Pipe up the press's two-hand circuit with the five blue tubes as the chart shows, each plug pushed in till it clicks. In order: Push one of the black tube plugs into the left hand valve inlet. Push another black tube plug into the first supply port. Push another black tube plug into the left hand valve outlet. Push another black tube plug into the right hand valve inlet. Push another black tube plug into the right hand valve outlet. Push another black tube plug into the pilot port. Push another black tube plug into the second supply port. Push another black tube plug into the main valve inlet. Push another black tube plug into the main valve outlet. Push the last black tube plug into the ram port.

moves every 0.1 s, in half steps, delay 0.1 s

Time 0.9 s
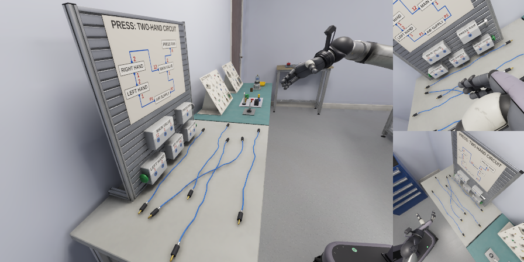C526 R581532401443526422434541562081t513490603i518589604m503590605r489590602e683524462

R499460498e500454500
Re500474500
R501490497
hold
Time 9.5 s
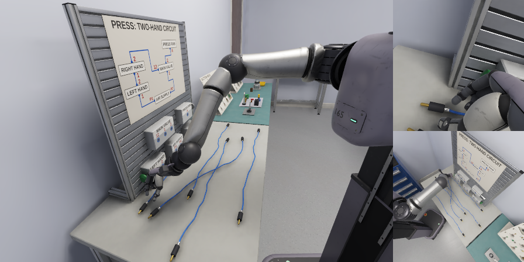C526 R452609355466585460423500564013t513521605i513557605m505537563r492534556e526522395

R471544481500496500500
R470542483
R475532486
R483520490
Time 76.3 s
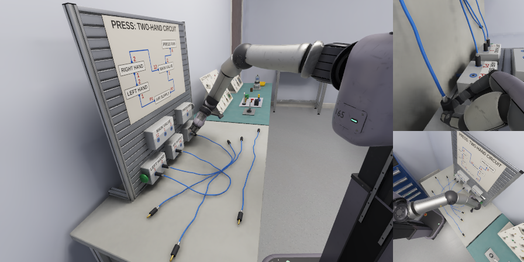C526 R486606455449584518467500406002t514529604i513549605m506538552r492537546e542516427

Rt500499500i501500500
R503500498t500498500i500502500
R514502492501502502500t499497500i499503500
R529502486501504502500e512474509
R540502480501506502500t500499500e517464510
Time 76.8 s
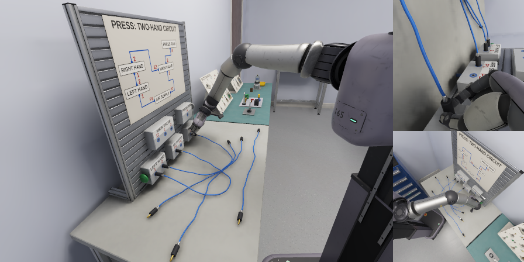C526 R487607455449584518466500406006t514526605i513552606m506538552r492537546e542515427

R537498480501506502500m500500502r500499502
R525498487r500498503
R512498493500502500500t499500500m500499506r500499504
Rm500500504r500499504
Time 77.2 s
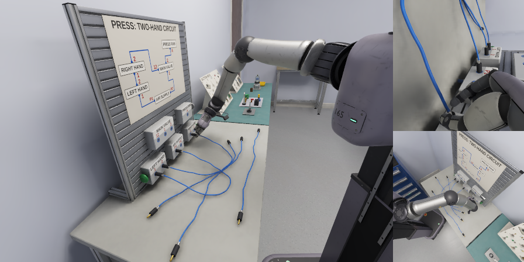C526 R492607452449583520463500407007t514526604i513553606m506538554r492536548e544510428

Rm500498504r500499505
Rm500499503r500499504
Rm500499503r500499503
Rr500500502
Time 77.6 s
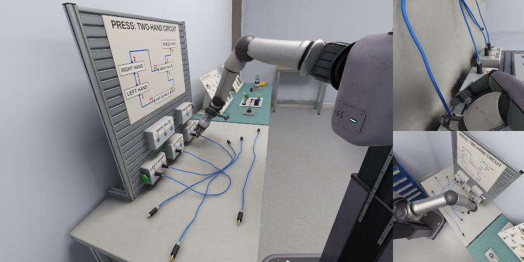C526 R493607452449584520463500407007t513525604i513553606m506536559r492534554e545510428

Rt499505500i500493500m499501503
Rr500500501
Rt500505500
Rt500503499i501495498
R497498500t500502500i500499499
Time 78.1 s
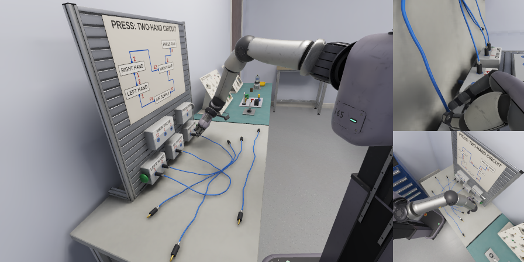C526 R493607452449584520463500407000t512530605i513547606m505537562r492534555e545510428

R491498502t500502500
R484498505t500501500i500499500
R479498508t501507498i501493498m500500498r500500499
R477498509t501512495i502487495m501500497r500500497
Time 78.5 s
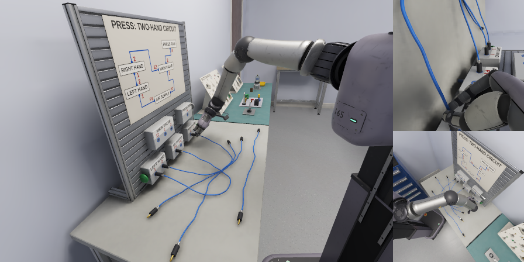C526 R491607453449584520463500407000t513531605i514546605m505537563r492534556e544511428

R474496509t499507498i501493498
R473496510t498502499i500497499m500500497
R474498509t499504499i501496499m500500497r500500498
Rt498503499i500497499r500500498
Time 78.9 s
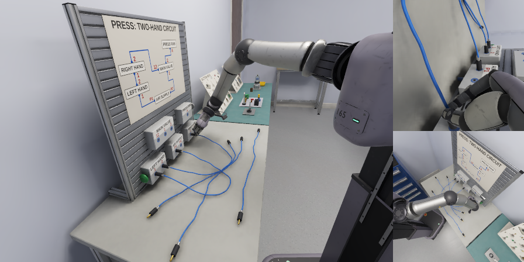C526 R490607453450584520463500407000t515533604i514544605m506537560r492534553e543513427

Rt498502499i500498499m500500498
Rt498500500r500501499
Ri500499500m500500501r500501500
R486500505t498501500i500498500r500500501
R500500500t497498500i499501500m500500502r500500502
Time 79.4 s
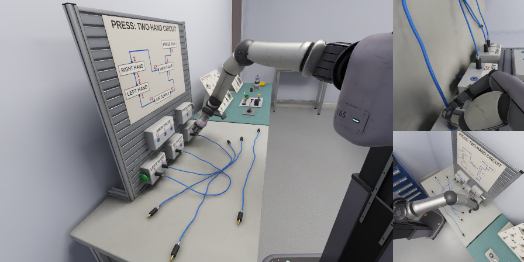C526 R489607454450584520463500407000t515533604i515544605m505537557r492535551e543513427

R514496495501502502500t497492500i498508500m500500503r500499503
R524480489501508502500t497489500i498512500m500500504r500499504
R535462484501518502500t499489500i499512500m500500502
R557456475501536502500t499494500m500500502
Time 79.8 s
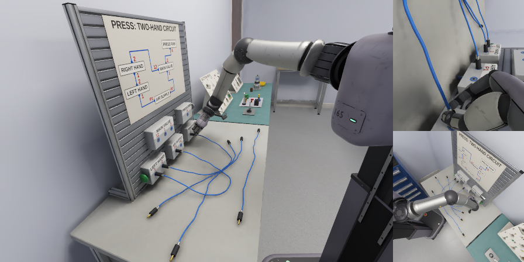C526 R490606453449584521462500407003t513527604i513550605m505537560r492534554e544510428

R576466468501554502500
R589484462500564500500
R593500458499568498500
R592512459499570498500
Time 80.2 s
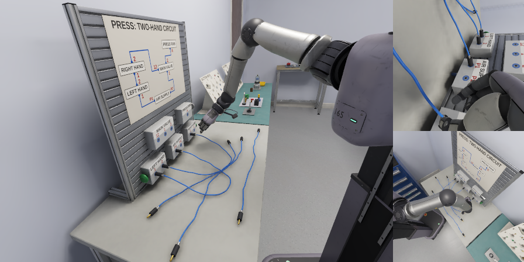C526 R501600450455582534439500421013t512521604i513557605m505537562r492533556e551496429

R590516460499572498500
R591520465502572499500
R592522469502570499500
R585526477503562498500
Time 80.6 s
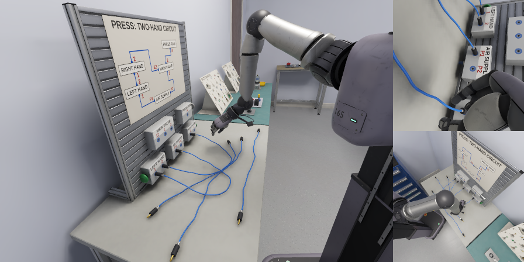C526 R517602443473583548412499452013t512521604i513557605m505537562r492533556e554491429

R574528485503552498500
R552528496503536500500
R532526503503522500500
R516518505500512500500
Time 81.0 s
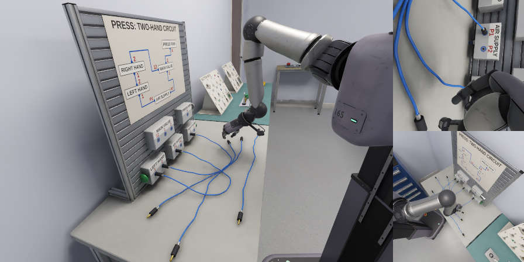C526 R530607440490583555402500482013t512521604i513557605m505537562r492533556e552496430

hold
R502502499500502500500
hold
hold
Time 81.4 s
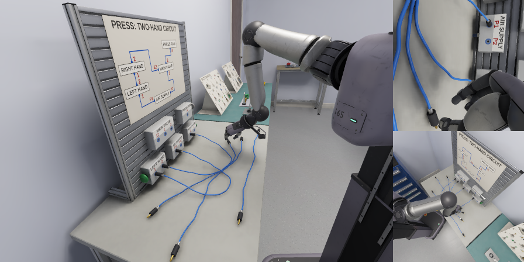C526 R532610441493583556401500488013t512521604i513557605m505537562r492533556e552499431

hold
R498514511
R497530522500502500500
R495540531e509540523
R495542531
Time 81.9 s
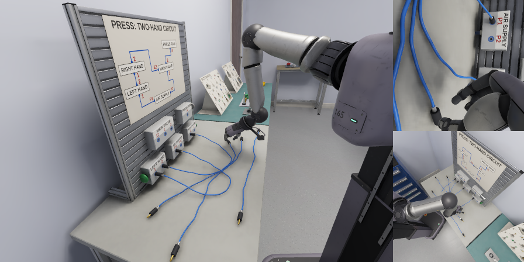C526 R532613443493582556401500488013t512521604i513557605m505537562r492533556e552501432

R497534527
R499524518
hold
hold
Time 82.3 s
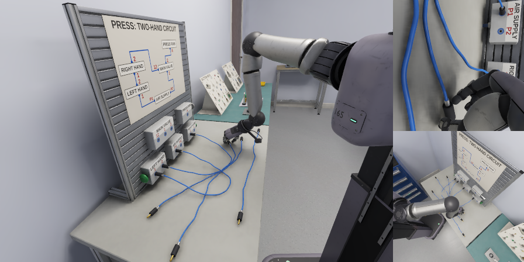C526 R531618448493582556401500488013t512521604i513557605m505537562r492533556e553507435

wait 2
Ri499500501
Rt501503501i500497501
Ri500496500
Rt501504501i501493500
Rt500505500i501493500
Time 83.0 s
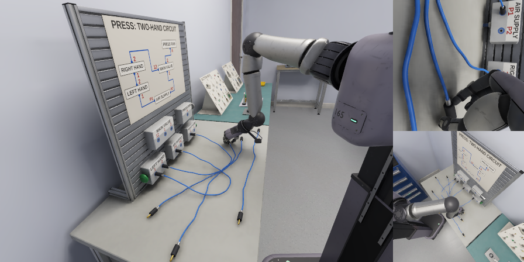C526 R531619448493582556401500488011t512523605i512556606m505537562r492533556e553508435

Rt500506500i500494500
Rt500507499i501492499
Rt500504499i501493499
Rt501510497i502488496m500500499r500501499
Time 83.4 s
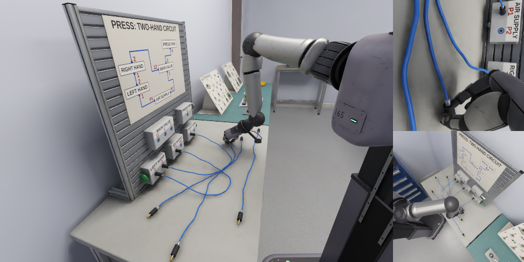C526 R531618448493582556401500488004t512527605i513551606m505537562r492533556e553507435

Rt502518493i504479491m500500497r500500498
Rt503525489i505473486r500500497
Rm500500497
Rt503526489i505474487m500500497r500500498
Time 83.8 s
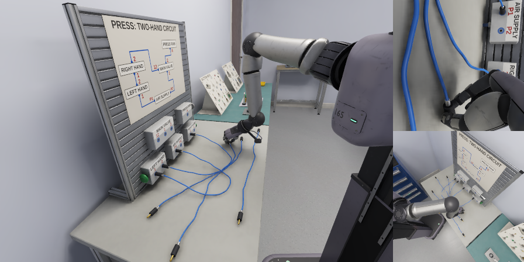C526 R531618448493582556401500488002t512529604i513549606m505537560r492534554e553507435

Rr500500498
Rm500500497r500500498
R502500499
Rt504526488m500500498r500500498
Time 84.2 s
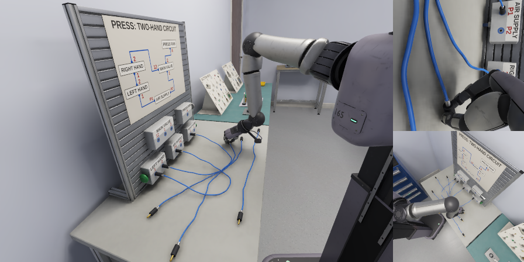C526 R531618448493582556401500488002t512529605i513549606m505537556r492534551e553507435

R500498500m500500498r500500498
R498486501500496500500
R494470502500490500500
R482454506500474500500t503518493i503480492m500501498r500501499
R471448511500460500500t503512496i502487495
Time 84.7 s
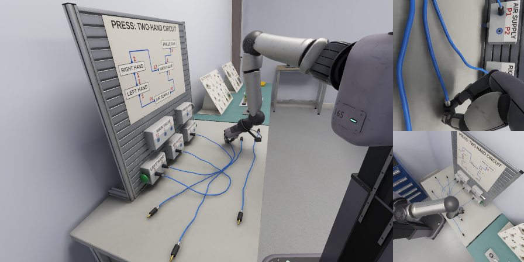C526 R531617449492583556401500486001t512529604i514549606m506537554r492534549e553505435

R454450522500444500500r500501499
R441456529500434500500i501486495
R433466534502426499500t502514495i502485494r499501499
R430474537502424499500t502516494i503482493
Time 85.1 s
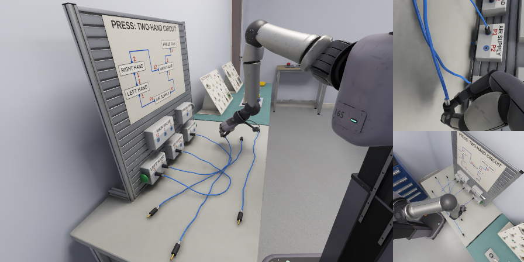C526 R523609451476583551409499459003t513529605i514549606m506538553r492535548e555498433

R427482539502422499500t502519493i503480492
R425490540502424499500t502521492i502477490r500501499
R430498537502432499500t504523490i499475487
R440504530499442498500t506525489i501473486
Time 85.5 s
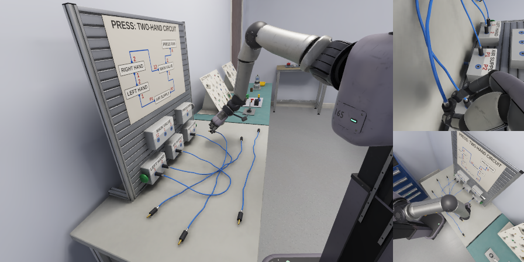C526 R510605458456582536436500423002t511529604i517549606m506538553r491536547e554500433

R452506523499460498500t507525489
R465506516500474500500i504474487
R479502508
Rt503519493i503481492
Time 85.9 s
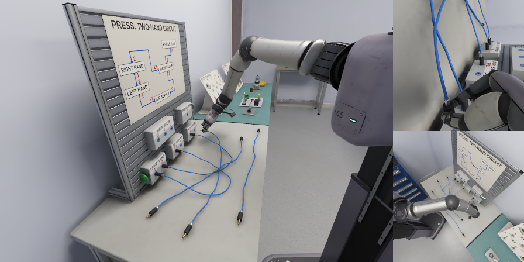C526 R500606463449583523459500409002t514529605i514549606m506538553r491536546e550511433

Rt501512496i502487495
hold
hold
R497498500500490497500t500513496
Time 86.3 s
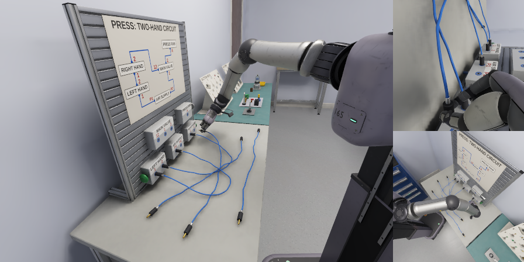C526 R499606463448582522461500408003t515528605i513549606m506538553r491536546e549513433

R492498503500482497500
R488498504500476497500
R488498504500476497500
R484498505499482498500
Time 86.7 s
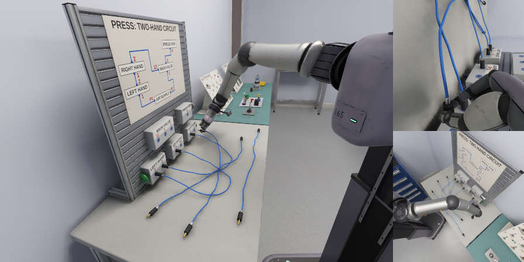C526 R498606464447583518469500405003t515528605i513549606m506538553r491536546e548516433

R480496507
R480498507
R484498505t499513496
R490498503
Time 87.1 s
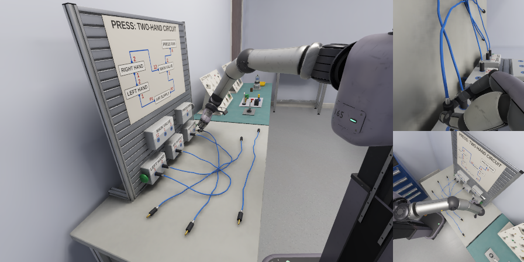C526 R495606465447584513477500403003t515528605i513549606m506538553r491536546e547521432

R491496502
hold
hold
R499498498
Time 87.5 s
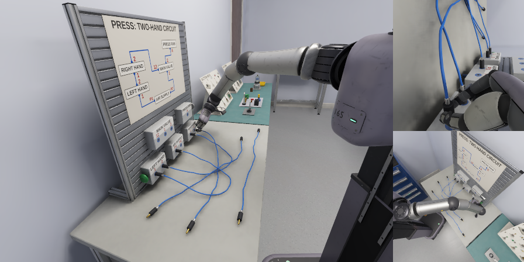C526 R493606466447584513477500403003t514528605i513549606m506538553r491536546e547523432

hold
hold
R494498499
R490498500t499511496i502488496
R487498502
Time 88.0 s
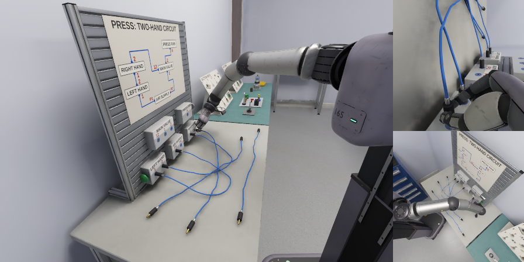C526 R493606466447584513476500403003t514528605i513549606m506538553r491536546e547523432

R482498503t498513496i502487495
Rt498514495i502485494
Rt497515495i502484494
Rt498516494i503482493
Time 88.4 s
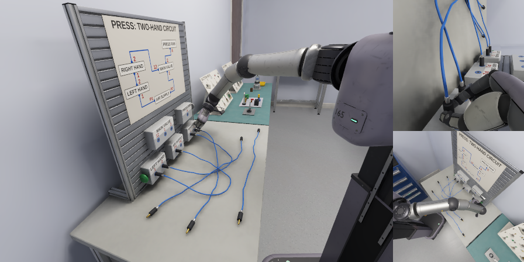C526 R491606467447584513477500403003t515528605i514549606m506538553r491536546e547526432

Rt498517494i504481493
hold
Rt497516494
Ri503482493
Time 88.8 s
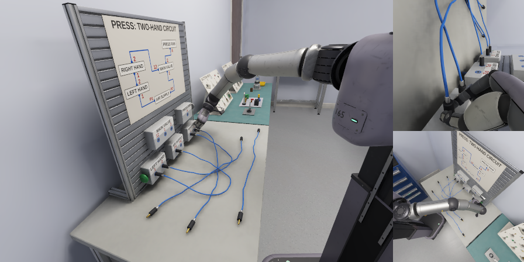C526 R491606467447584513477500403002t515529604i513549606m506538553r491536546e547526432

Rt499507498i502491497
R494498499t500499500i500501500
R502500496500504500500t500498500i500502500
R514502492500508500500t499497500i499503500
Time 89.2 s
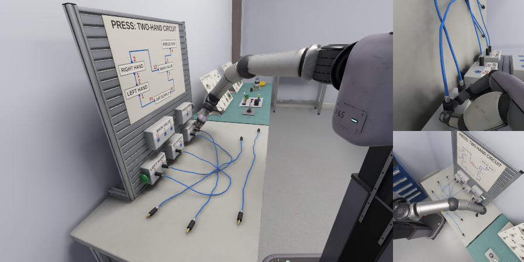C526 R491606467447584513476500403004t516528605i513551606m506538553r491536546e547526432

R529504486500514500500t499497500i499503500
R540502480500522500500t500497500
R537502480502522499500t499500500i499503499m500500502r500499503
Ri500501499m500499505r500499504
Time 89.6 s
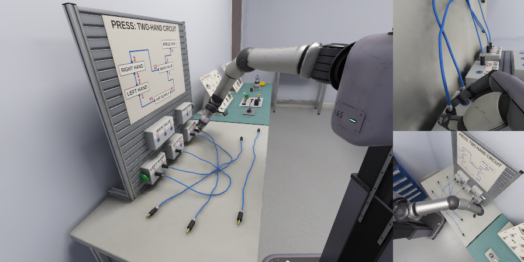C526 R495607465448584518468500405009t515524605i512554606m506538553r491536546e547520432

Rt498501500i500500499m500499504r500500505
Rm500499506r500499505
Rm500501503r500499504
Rm500501503r500499503
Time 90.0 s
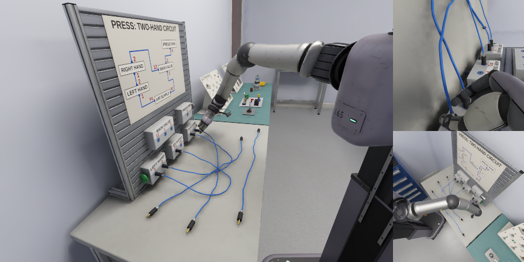C526 R497607464449584520464500407008t513525605i513554605m506537558r491535552e547515432

Rm500500502r500499502
Rt499501500m500499503
Rt500505500i501495500
Rt500505500
Rt500505500i501495500
Rt500501500i500499500
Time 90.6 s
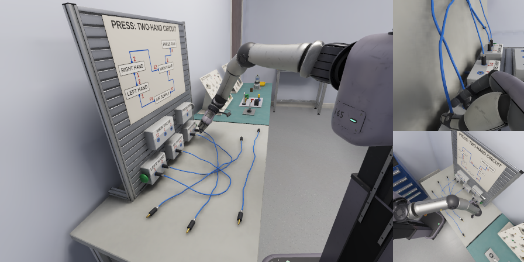C526 R497607464449584520464500407003t513528605i513551605m506536562r491534555e547515432

Rt500506498i500494498m500500499
Rt500502500i500498500m499500500
Rt500505499i501495499
Rt501510497i502491497m500500498r500500498
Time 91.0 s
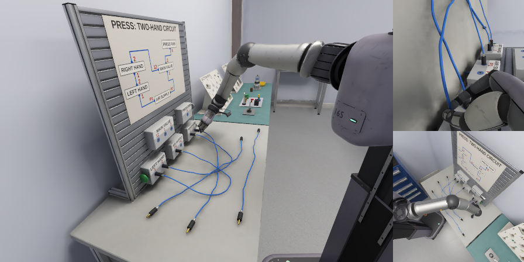C526 R497607464449584520464500407000t513532604i514547605m505536562r491534555e547515432

Rt501515494i502486494m500500497
Rr500500497
R499498498m500500497
R493498500r500500498
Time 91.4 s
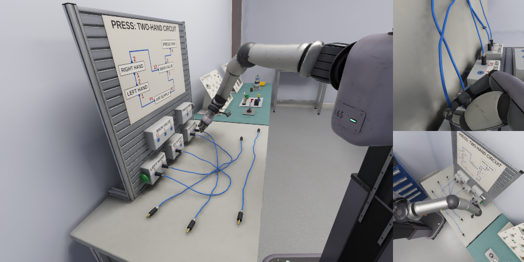C526 R497607464449584520464500407000t513534604i514544604m505537559r491534553e547515432

R485496504m500500497r500500498
R479496506r500500498
R473496507m500500497r500501498
R469496508r500501498
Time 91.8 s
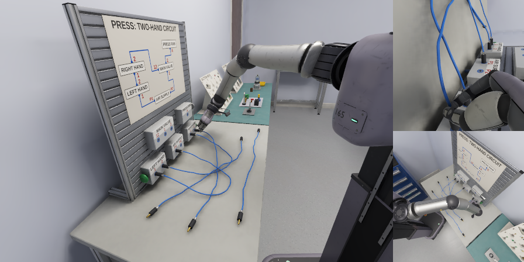C526 R496607465450584520463500407000t515535603i514544604m505537556r491534550e547517432

R470496507m500500498r500501498
Rm500500498r500501498
Rm500501498
Rr500501499
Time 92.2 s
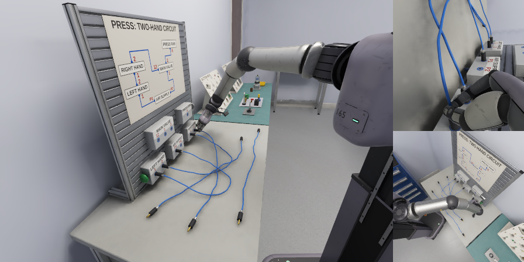C526 R494607465450585520464500407000t515537603i514543604m505537554r491535548e547519431

hold
hold
R496496501i502490496e509488506
R510494493t499504498i501496498m500500502r500499502
R520478480500506500500t497493501i499506501m500499504r500499504
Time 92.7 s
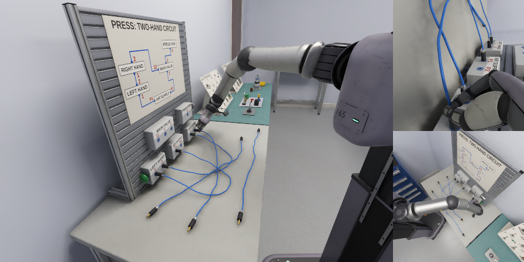C526 R494607465450584520464500407000t515536603i514544604m505538553r491536547e547519432

R529460461496512495500t497486501i498513501m500499505r501497506
R532442426492522486500t497485501i498514501r500498506
R537430395489534478500t499490500i499509501r500499505
R536432374485542474500t500496500m500500502
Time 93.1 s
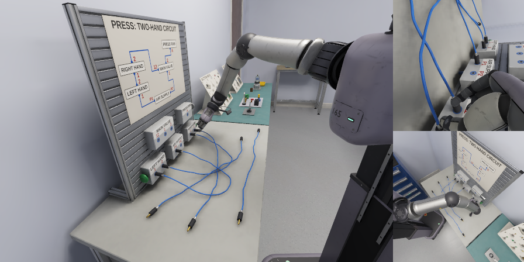C526 R497601458455587521456499410011t512522604i513556605m505537558r492533554e547507430

R527446368483548470500t501500500r500501501
R519462368480550470500m500500502
R514470368476550471500i500499500m500500502
R509476368473550473500t500501500e502444436
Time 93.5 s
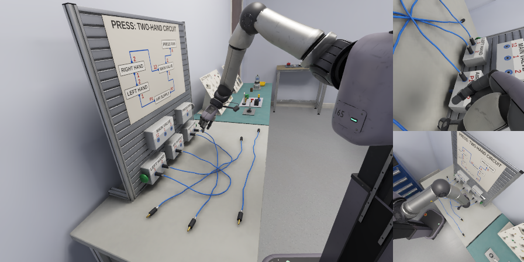C526 R502593436476595522433500426014t513521604i513558605m505537560r492534555e546487418

R507482368471552474500m500500502
R501488370469552478500
R499492371467552479500
R496498374465552483500
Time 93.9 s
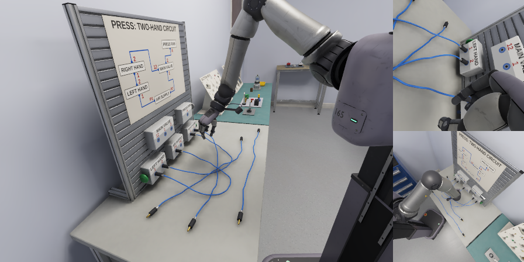C526 R503590414495599509413500450013t513521604i513557605m505536562r492534555e546479407

R495502372464552485500
R493508373463554487500
R490514373463554490500
R489518374462554496500
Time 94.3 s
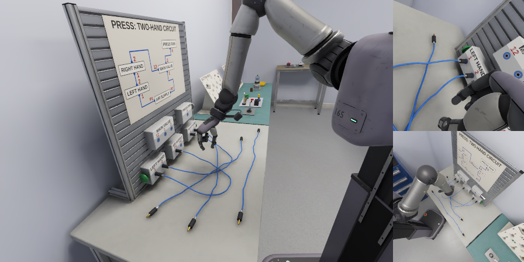C526 R502591391503599488402500479013t513522604i513557605m505536562r492534555e544477400

R486524374462552499500
R484530375463552500500
R479536374464550502500e458552417
R474546375465550506500
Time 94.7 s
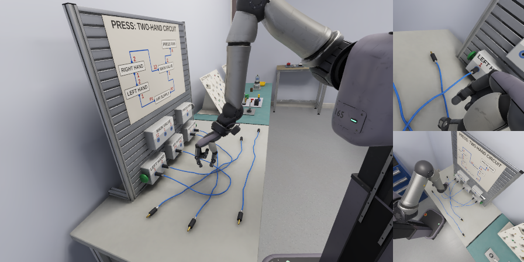C526 R499595370497594466401500510013t513522604i513557605m505536562r492534555e538481388

R473554376467548509500
R475556392472542509500
R476554411479534508500
R482544439485522506500
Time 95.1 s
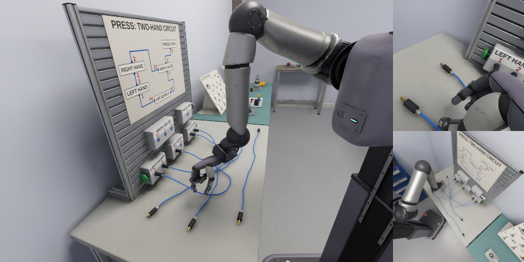C526 R493604349482586452407500536013t513522604i513557605m505536562r492534555e530493374

R487534460491514504500
R492520479
R497510490
hold
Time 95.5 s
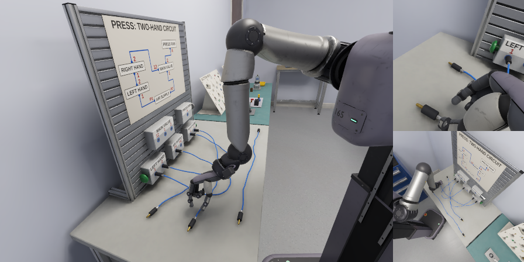C526 R490610343476583450410500544013t513522604i513557605m505536562r492534555e528502369

hold
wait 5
R494514489498504501500e494522502
R486530478498506501500e489540506
R483542470498506501500e489552498
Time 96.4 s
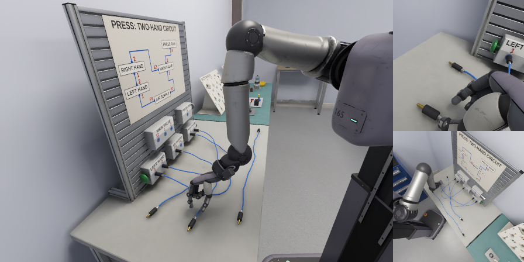C526 R490610342475583449410500544013t513522604i513557605m505536562r492534555e528503368

R483542470e491552492
R488532474e494542492
R492522483e496528501
R496512491e496520505
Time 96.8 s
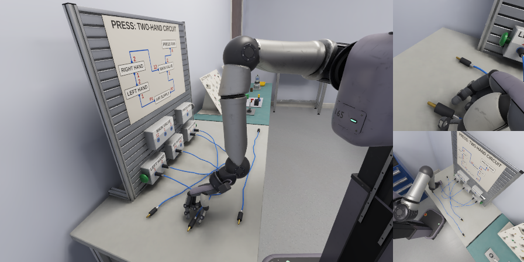C526 R487617337474582450412500547013t513522604i513557605m505536562r492534555e526512368

hold
hold
hold
Rt499503500i500496500
